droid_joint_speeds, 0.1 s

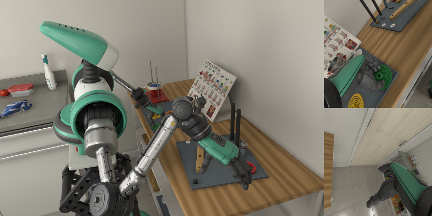R joints -6 62 58 117 53 -110 28, 334 -560 326, -1 0 -100, 77 -64 -1, 96, tips 15 -12 123, 21 106 124, 4 106 125, -13 107 122, -28 104 102. L joints 29 96 -61 133 40 -26 40, 354 285 25, 0 1 -100, -91 42 0, 35, tips 15 -21 124, 21 -72 126, 4 -72 126, -12 -72 122, -28 -74 109. Torso joints 267. Base. Camera 58 -1062 816, 21 87 -44, 96 -28 -8

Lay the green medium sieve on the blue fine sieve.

[0.00, 0.02, -0.02, 0.00, 0.00, 0.00, 0.02, 0.00, 0.000, 0.000, 0.000, 0.000, 0.000, 0.000, 0.000, 0.000, 0.000, 0.000, 0.000, 0.000, 0.000, 0.000, 0.000, -0.01, -0.03, -0.02, -0.03, -0.05, 0.01, 0.02, 0.63, 0.000, 0.000, 0.000, 0.000, 0.000, 0.000, 0.000, 0.000, 0.000, 0.000, 0.000, 0.000, 0.000, 0.000, 0.000, 0.000, 0.000, 0.000, 0.00]
